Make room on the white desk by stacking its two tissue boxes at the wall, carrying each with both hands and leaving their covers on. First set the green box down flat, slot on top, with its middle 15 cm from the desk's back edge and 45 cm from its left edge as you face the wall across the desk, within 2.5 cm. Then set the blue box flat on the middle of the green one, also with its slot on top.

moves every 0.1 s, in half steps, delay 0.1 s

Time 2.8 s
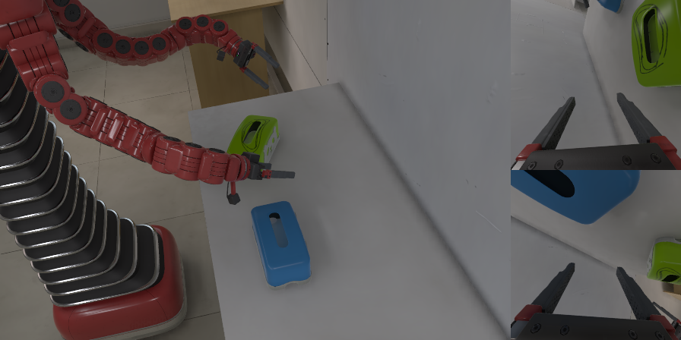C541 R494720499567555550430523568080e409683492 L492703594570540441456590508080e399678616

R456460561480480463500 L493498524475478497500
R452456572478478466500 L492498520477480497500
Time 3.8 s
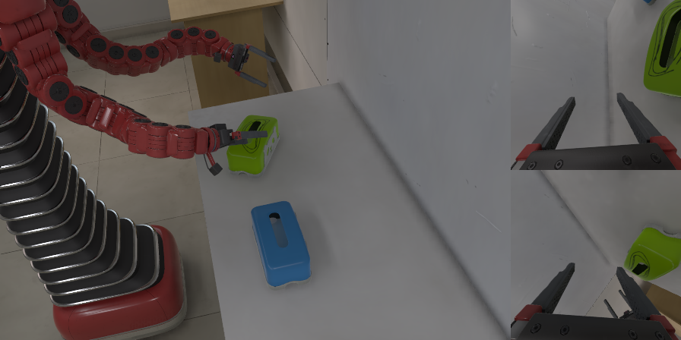C541 R478708522572543554432557546080e394689518 L491703601582527449459589480080e392685611

hold
hold
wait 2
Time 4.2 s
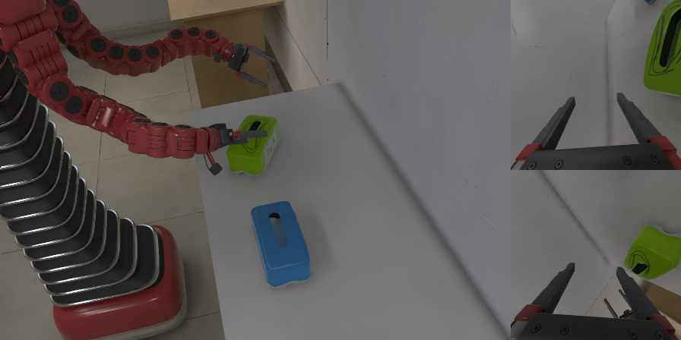C541 R478708522572543554432557546080e394689518 L491703601582527449459589480080e392685611

R498496500 L496496501
R496494501 L496494501
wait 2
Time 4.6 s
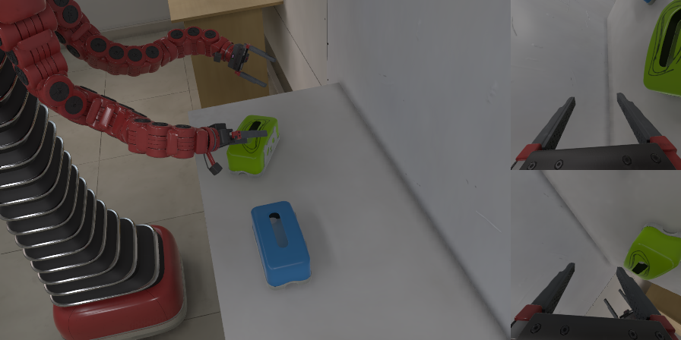C541 R478707522572543554432557546080e394689518 L491703601582527449459589481080e392685611

hold
hold
hold
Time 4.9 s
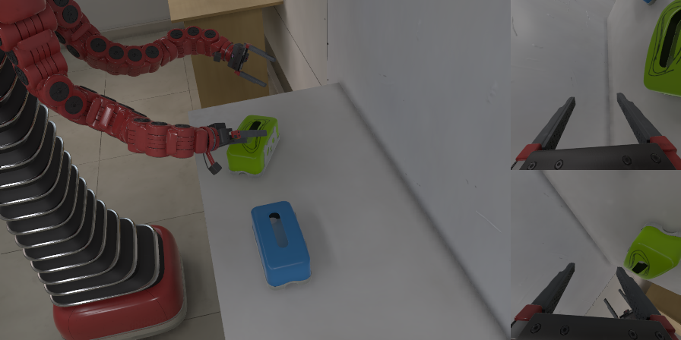C541 R478707522572543554432557546080e394688518 L491702601582527449459589481080e392685611

hold
Re506502499 Le504502499
R498496500e508506498 L498496498e503506497
Re508508498 Le505508497
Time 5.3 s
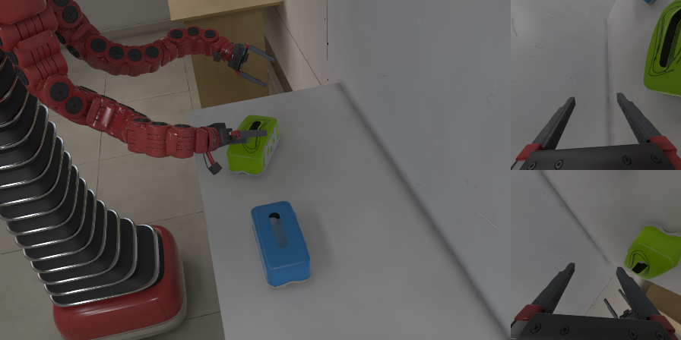C541 R478707522572543554432557546080e394688518 L491702601582527449459589481080e392685611

Re508512500 Le505510497
Re510514500 L498496500e505514497
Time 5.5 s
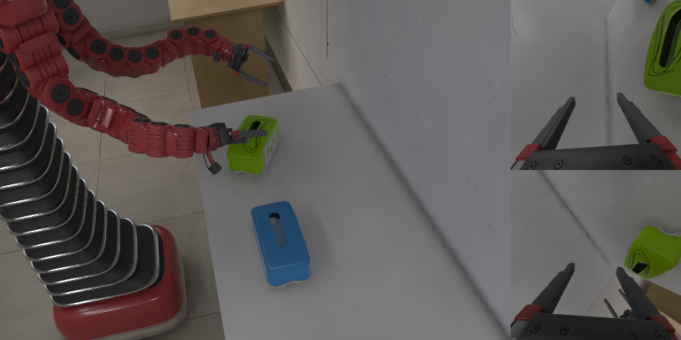C541 R478707522572543554432557546080e394689518 L491702601582527449459589481080e392685611

Re512516499 Le507516496
R500496498e514518497 Le507518496
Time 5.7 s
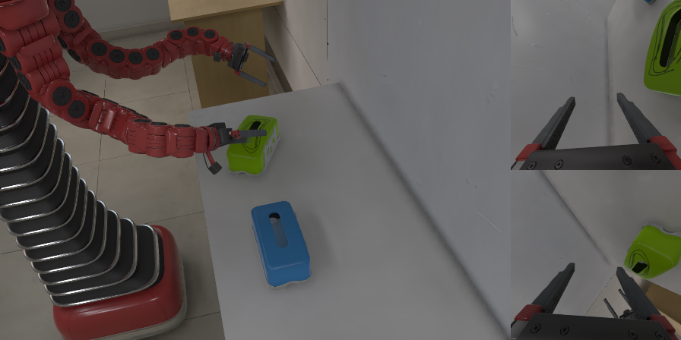C541 R478707522572543555432557546080e395690518 L491702601582527449459589481080e392686610

R500496498e514520497 Le509520496
Re514522497 Le509522496
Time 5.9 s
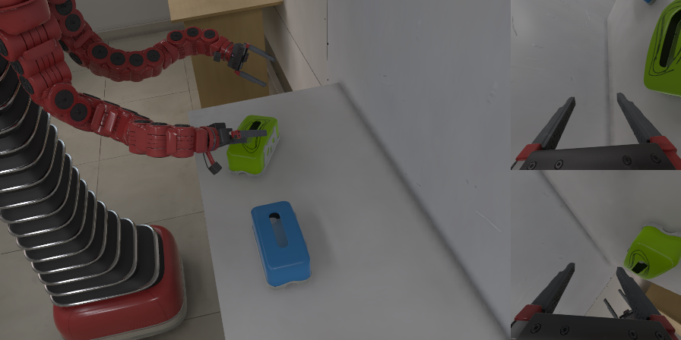C541 R478707522572543554432557546080e396692518 L491702601582527449459589480080e393688610

Re516522499 Le509524496
Re516524499 Le511524496
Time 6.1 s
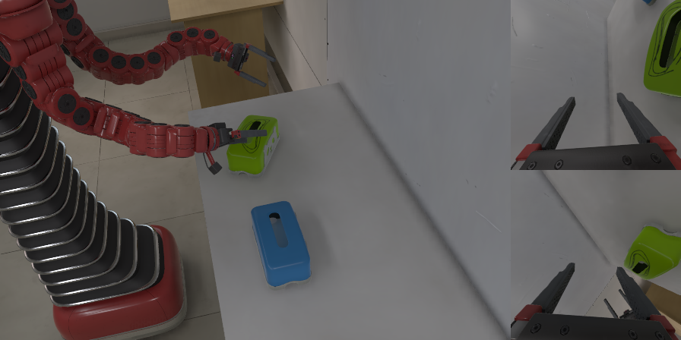C541 R478707522572543554432557546080e397693518 L491702601582527449459589481080e393689609

Re517528494 Le511526496
Re513538485 Le512526497
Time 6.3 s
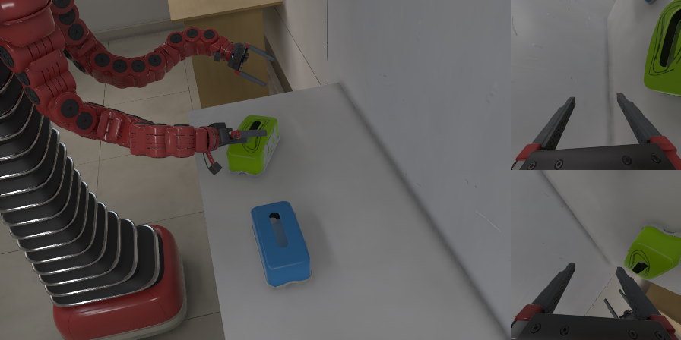C541 R478707522572543554432557546080e398695518 L491702601582527449459589481080e394691609

Re509550467 Le512524497
Re506558454 Le512524497
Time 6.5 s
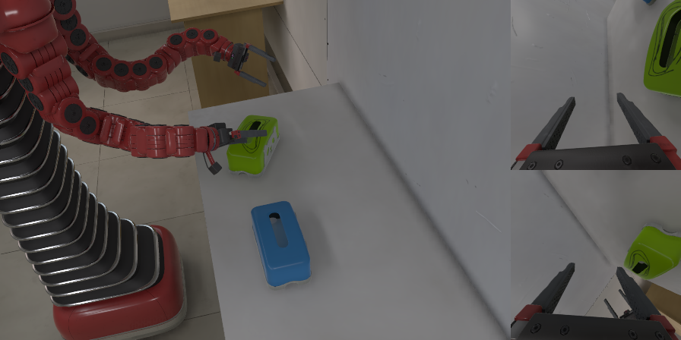C541 R478707522572543554432557546080e399698517 L491702601581527449459589481080e395694608

Re507558447 Le512524499
Re507554445 Le512526499
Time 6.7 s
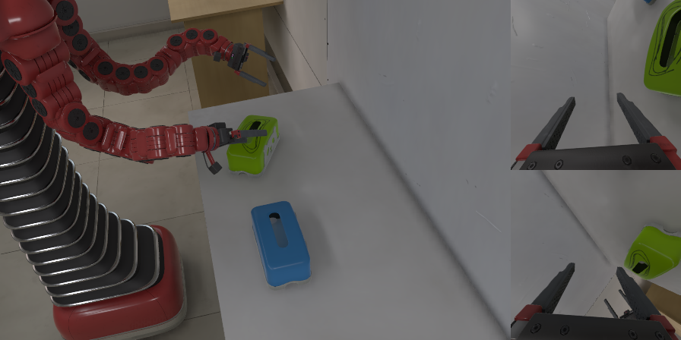C541 R478707522572543554432557546080e399703514 L491702601582527449459589481080e396695608

Re509550447 Le513524501
Re511544447 Le513524501
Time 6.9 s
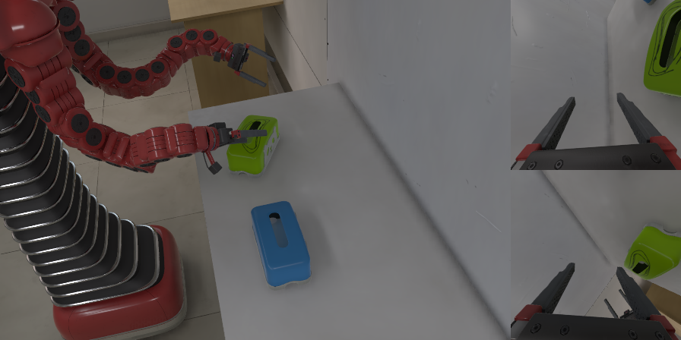C541 R478707522572543554432557546080e400707510 L491703601581527449459589481080e396697607

Re514538450 Le513524503
Re515534454 Le513524503
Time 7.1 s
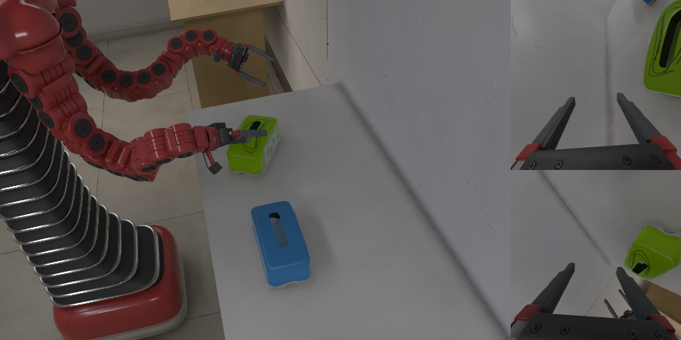C541 R478707522572543554432557546080e400711505 L491702601582527449459589481080e397699607

Re517532455 Le513524503
Re519528457 Le513524503
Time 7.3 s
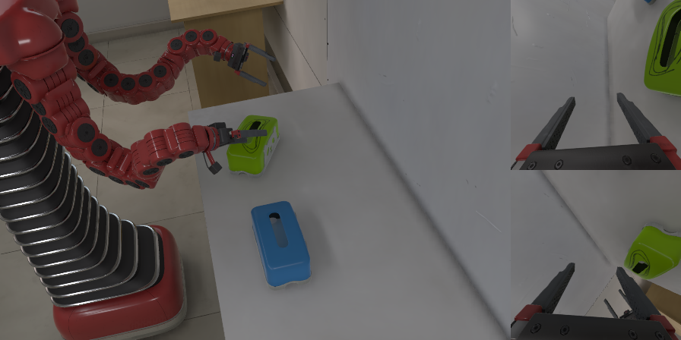C541 R478707522572543554432557546080e402714502 L491702601582527449459589481080e398701607

Re519526457 Le513524505
Re520522459 Le513522505
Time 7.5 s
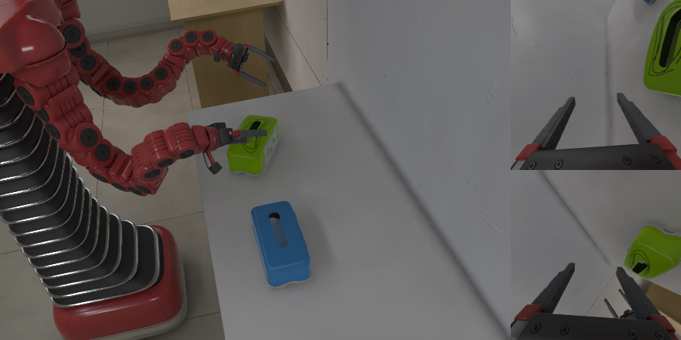C541 R478707522572543554432557546080e403716498 L491703601581527449458589480080e399703607

Re521520463 Le513522505
Re521518465 Le511522506
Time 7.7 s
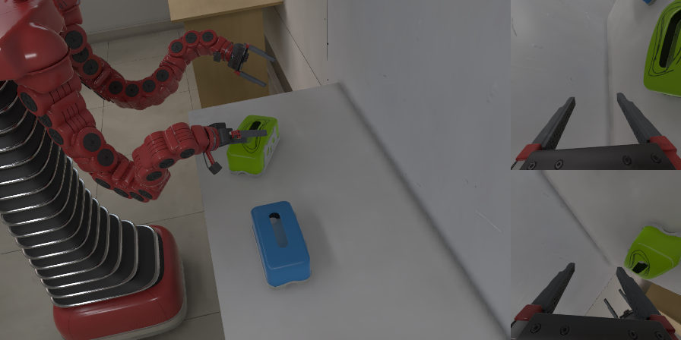C541 R478707522572543554432556546080e404718495 L491702601581527449458589481080e400705608

Re522516469 Le512522508
Re518514472 Le510520508
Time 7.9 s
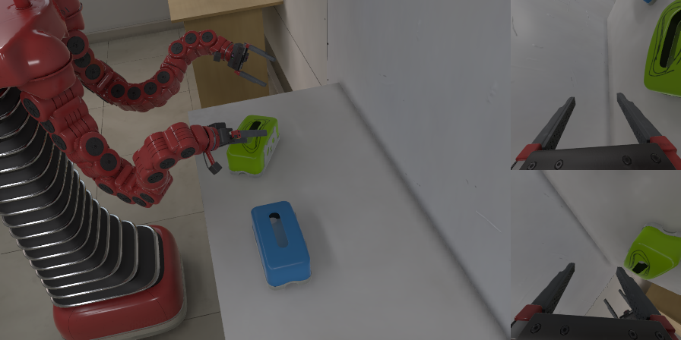C541 R478707522572543554432557546080e406720492 L491702601582527449459589480080e401707608

Re515512476 L498498500e510518508
R498498500e514510479 Le508514507
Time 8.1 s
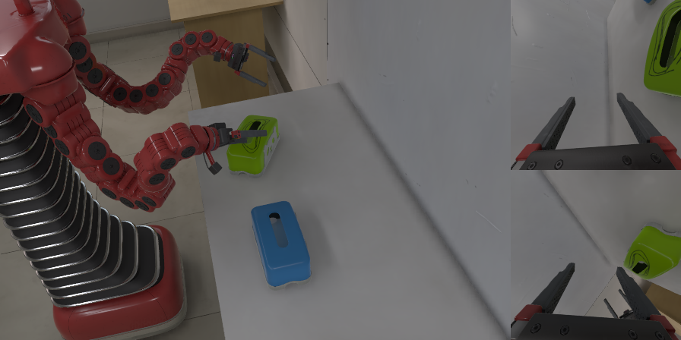C541 R478707522572543554432557546080e408721489 L491702601582527449459589480080e402708608

Re510508481
Re509508486 Le505512505
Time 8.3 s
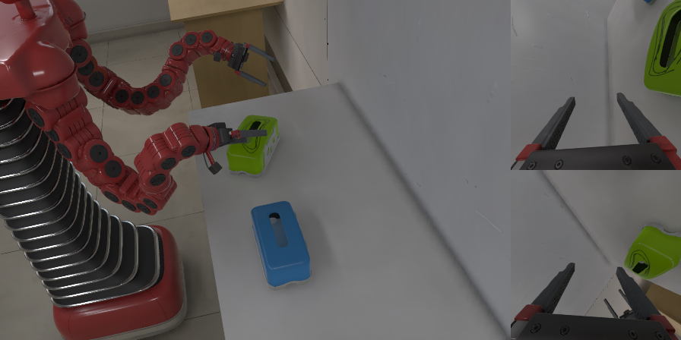C541 R478707522572543554432557546080e409721487 L491702601582527449459589481080e403710609

hold
Re506504491 Le503508505
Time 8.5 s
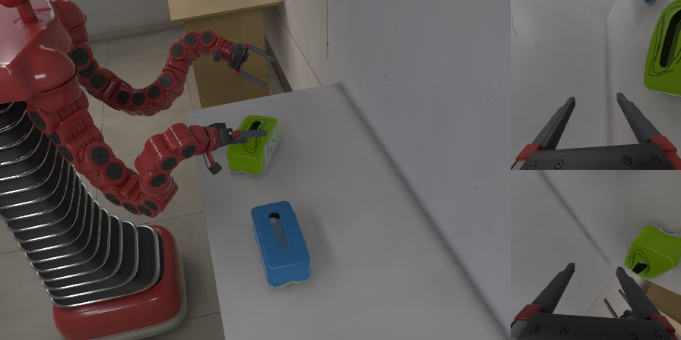C541 R478707522572543554432557546080e410722486 L491702601582527449459589481080e403710609

L498498500
hold
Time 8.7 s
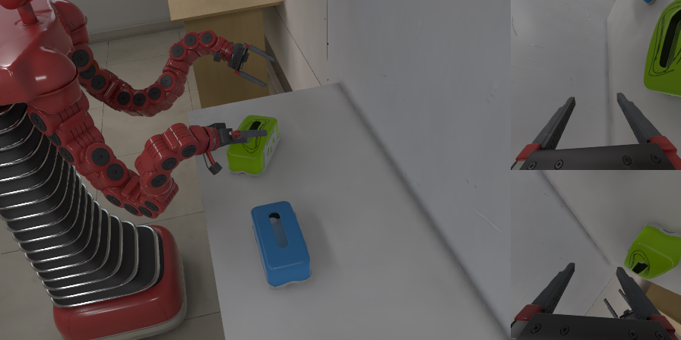C541 R478707522572543554432557546080e410722485 L491702601582527449459589480080e403711609

hold
hold
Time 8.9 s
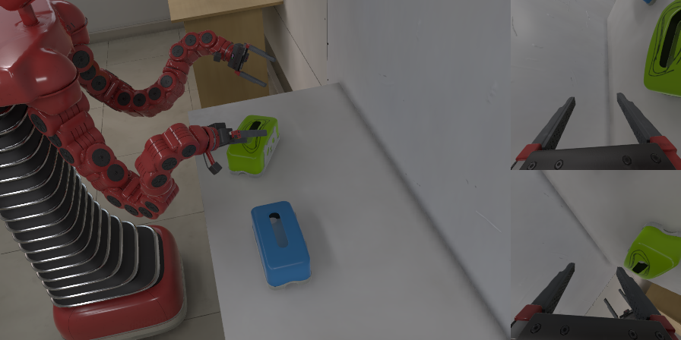C541 R478707522572543555432557546080e410722485 L491702601582527449459589480080e404711609

R498502500 L498502500
R498514500e502516500 L498512500e500518502
R498530500e502534500 L498530500e500534502
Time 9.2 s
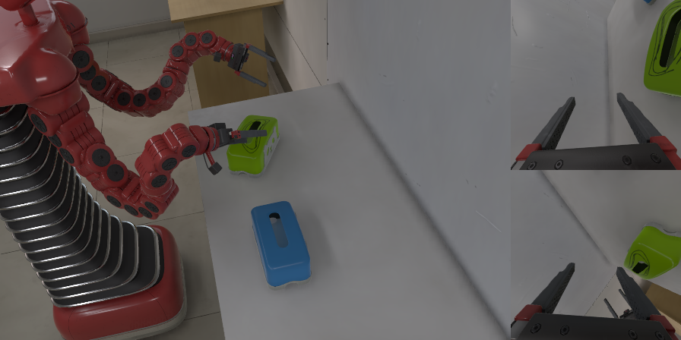C541 R478707522572543555432557546080e410722485 L491703601582527449459589480080e404711609

R498548500e502552500 L498548500e500552502
R498560500e498562500 L498560500e500562502
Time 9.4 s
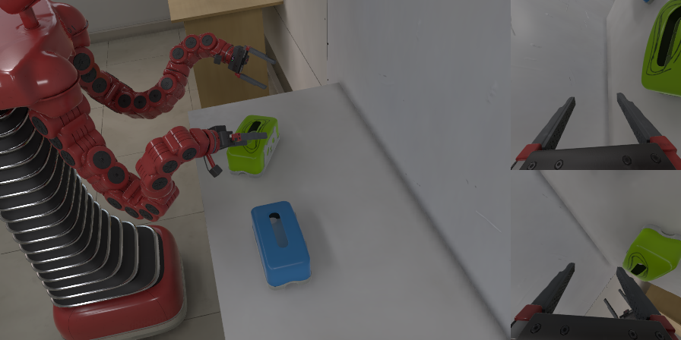C541 R478710522572543555432557546080e410725485 L491706601582527449459589480080e404713609

R498564500e496564501 L498562500e500564502
R498558500e498560502 L498556500e500560502
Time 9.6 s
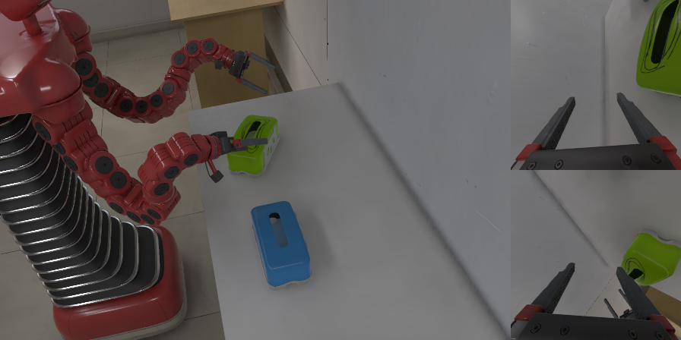C541 R478716522572543555432557546080e410729485 L491711601582527449459589480080e404718609

R498542500e504546499 L498542500e503548503
Re506528499 L498524500
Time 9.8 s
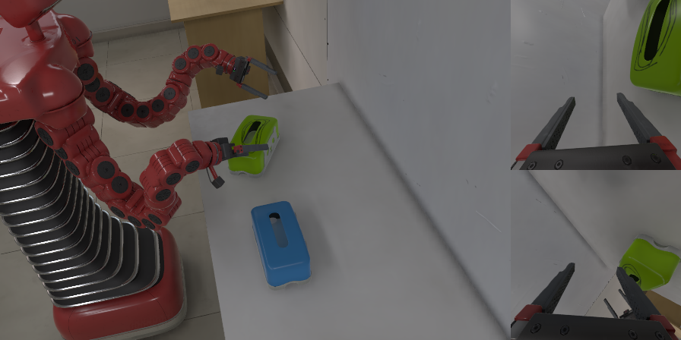C541 R478720522572543555432557546080e410735485 L491716601582527449459589480080e404723609

R498508500
hold
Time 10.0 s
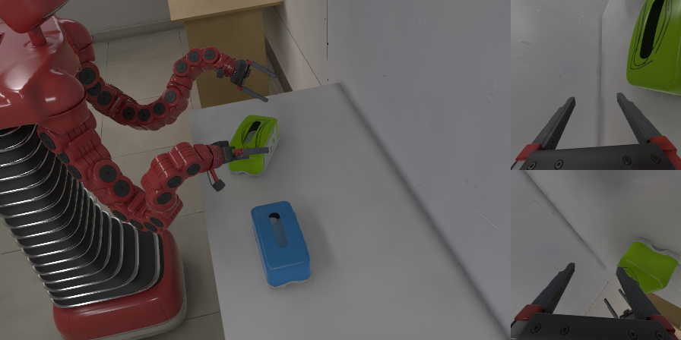C541 R478722522572543555432557546080e410738485 L491718601582527449459589480080e404727610

hold
R498502500 L498502500
R498514502500498500500e490514492 L498514500
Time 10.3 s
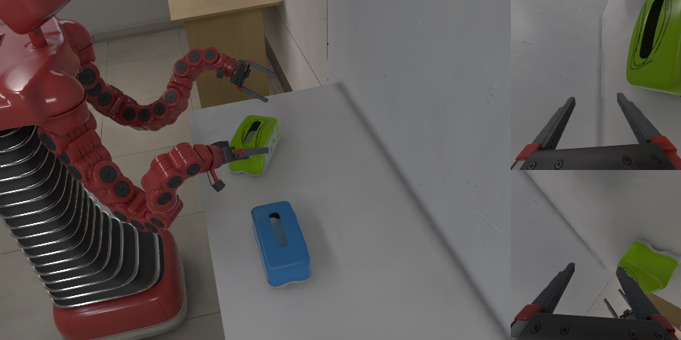C541 R478722522572543554432557546080e411738485 L491718601582527449459589480080e404727610

R500530502e478526482 L498530502e497534507
R500556502500498498500e460542474 L497554503e494560511
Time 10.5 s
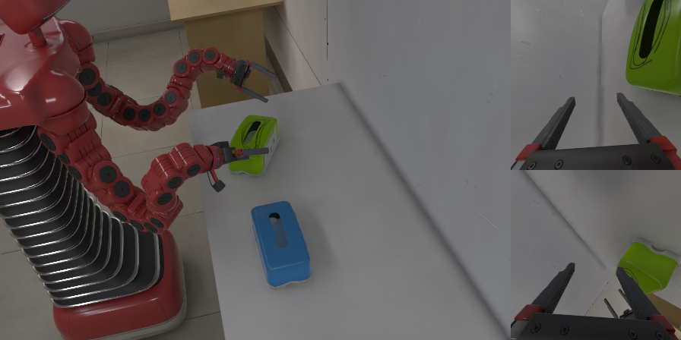C541 R478723522572543555432557546080e410739484 L491719601582527449459589480080e404727610

R500576502e444552469 L497576503e488574513
R498590500e435558475 L496590501
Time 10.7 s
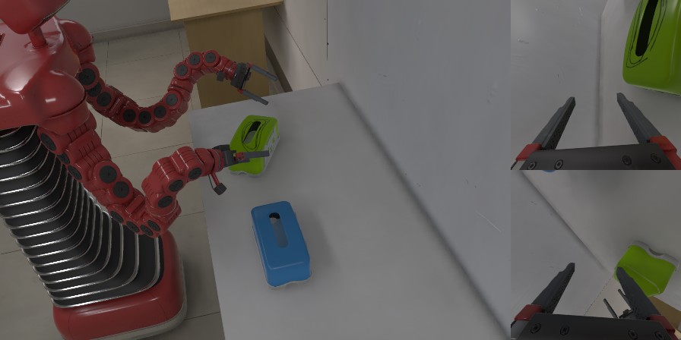C541 R478727522572543555431557546080e408741482 L491722601582526449459589480080e403731610

R496596501e438560489 L498594498
R496584501 L498584498
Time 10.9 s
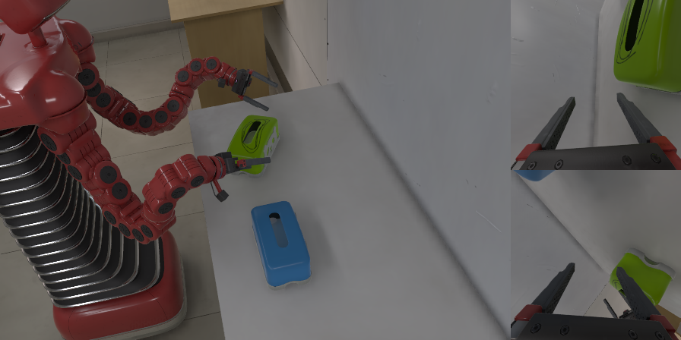C541 R479734522572543555431557545080e402746480 L491729601582526449459589480080e402738611

R499570504 L498568498
R500550510 L495548495
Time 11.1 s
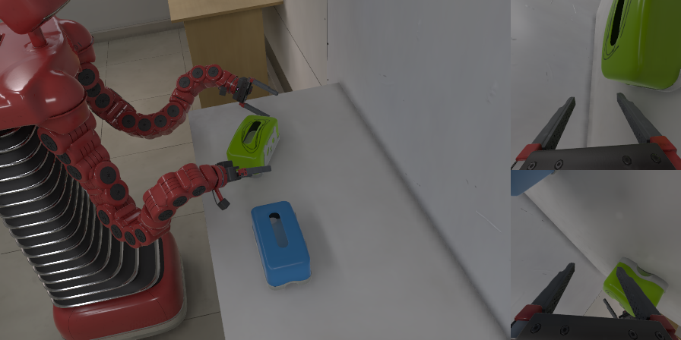C541 R478742522572542555432557545080e398751480 L491737601581526448459589481080e400742611

R503530514500500500500 L491530488
R504516520 L492514481
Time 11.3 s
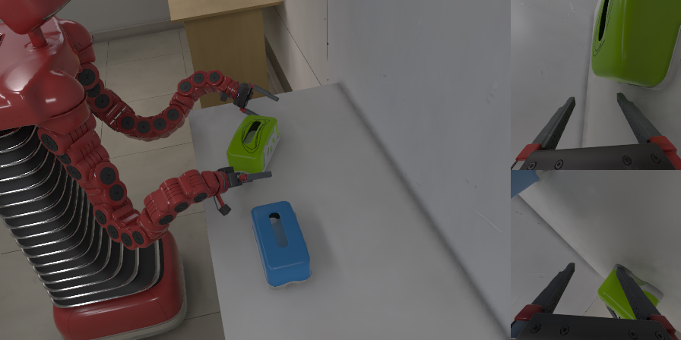C541 R479747523572542555432557545080e395754481 L491742601582526448459589480080e399746610

R505506522 L491506479
R505502522 L491500479
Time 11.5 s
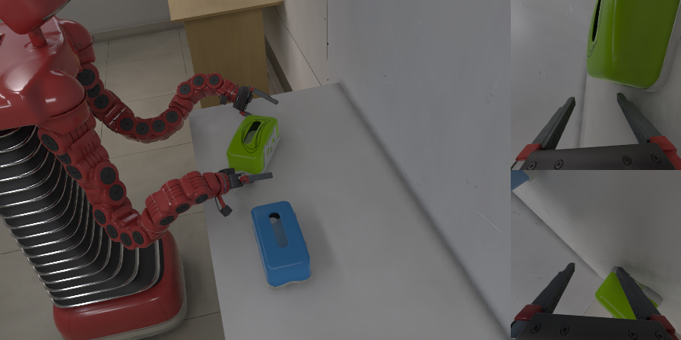C541 R479749524572542555432557545080e395755482 L490744599582526449459589480080e398747608

R504498520 L492500481
R504498518 L492498481
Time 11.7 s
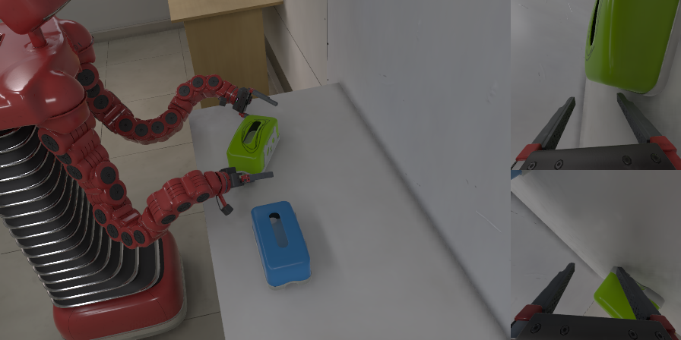C541 R480749526572542555431557545080e396755483 L489744598582526449459589481080e397747607

R501498516 L494500483
R501498512
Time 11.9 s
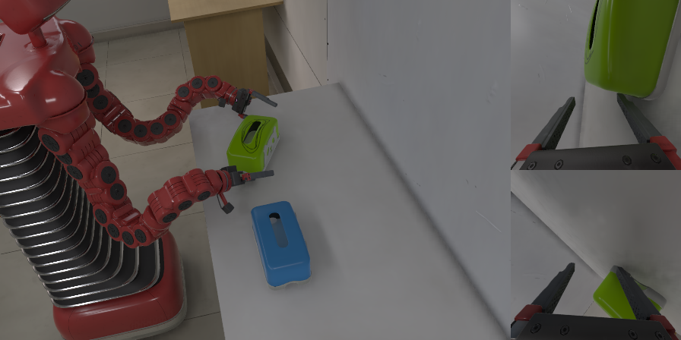C541 R480749527572542555431557545080e396755484 L489744596582527449459589481080e397747605

hold
hold
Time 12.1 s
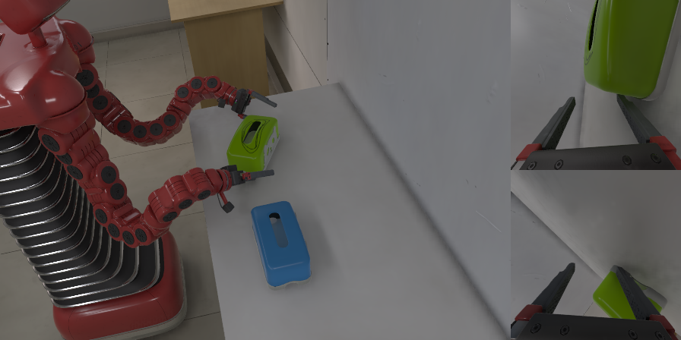C541 R480749527572543555431557545080e396755484 L489744596582527450459589481079e397747604

hold
R500484508 L497484488
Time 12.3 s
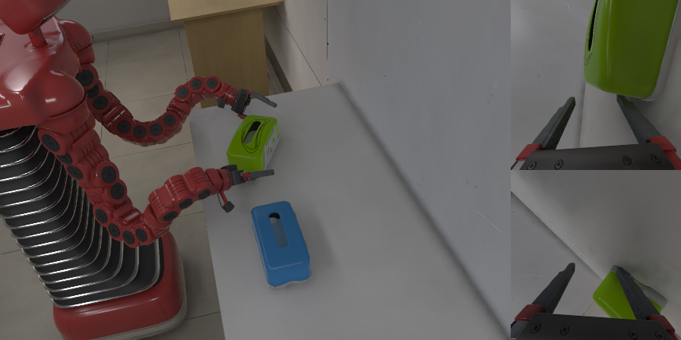C541 R480749528572543555431557545080e397755484 L489744596582527450459589481079e397747604

R500470508 L497470488
R500456508 L497456488
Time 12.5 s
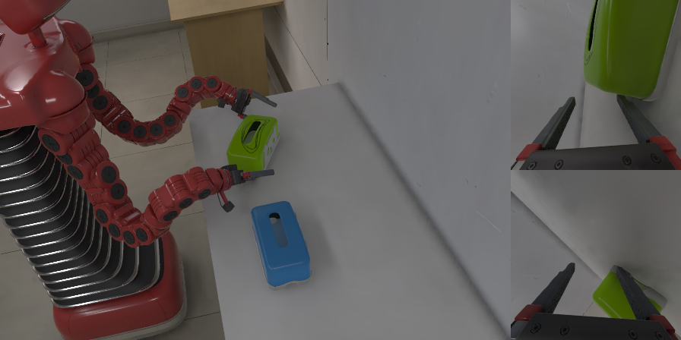C541 R480749527571543555431557545080e397754484 L489743596582527450459589482080e397747604

R498452511 L496454489
R500460510 L496464491
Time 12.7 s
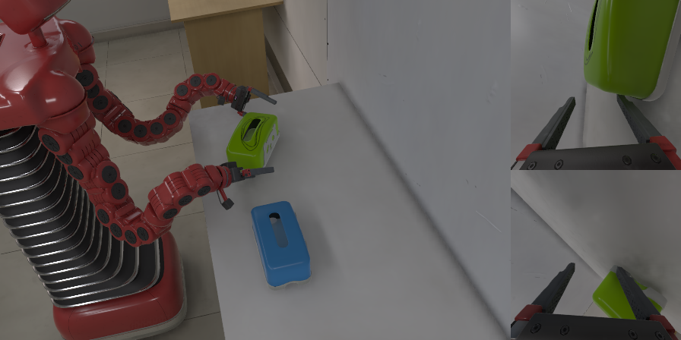C541 R480746527571544555431557544080e398753483 L489740596582527450459589482079e398745604

R500474510
hold
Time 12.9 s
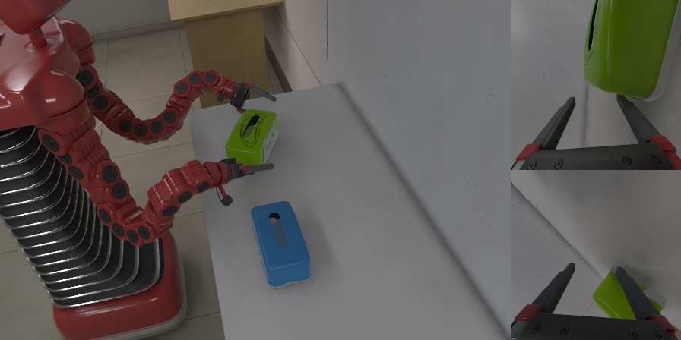C541 R480743527571544555431557544080e400751483 L489737596582527450459589482079e398743604

hold
hold
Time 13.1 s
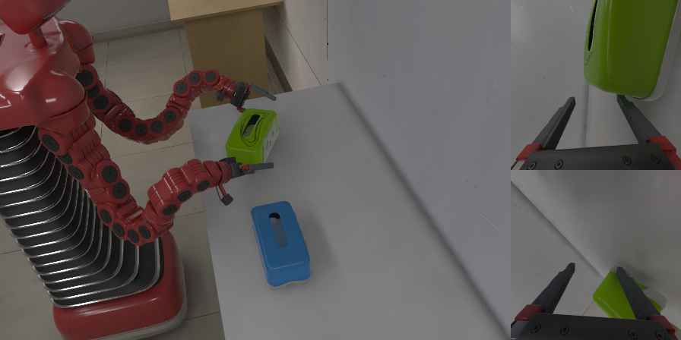C541 R480742528571544555431557544080e400750483 L489737596582527450459589482079e399743604

R515494513504502499500 L511494494496500501500
R536494517504506499500 L527494500496498501500
R568492522504510499500 L551494510494494501500
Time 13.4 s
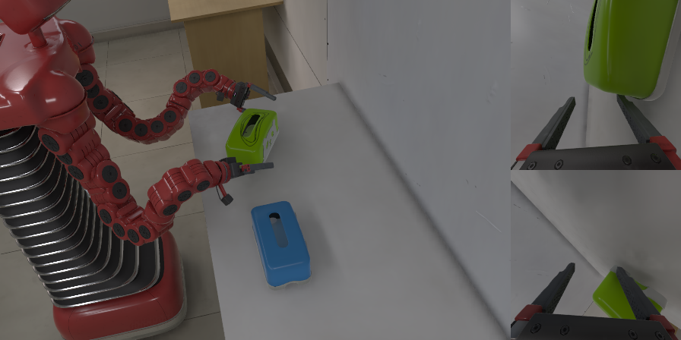C541 R481742528571544555431557544080e401750483 L489737596582527450459589482079e399743604

R595492525503514497500 L571494516494490499500
R617490522503516497500 L585496517494486499500
